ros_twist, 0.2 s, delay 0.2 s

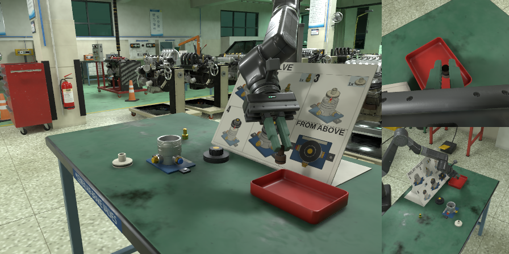R 742 -13 914, 67 29 -68, 40 -92 0, 12. Camera 1350 -21 1111, -92 -28 -26, -29 96 -3

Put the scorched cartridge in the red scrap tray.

twist: {linear: {x: 0.010, y: 0.030, z: -0.053}, angular: {x: 0.01, y: -0.02, z: 0.06}}
gripper: {position: 0.000}
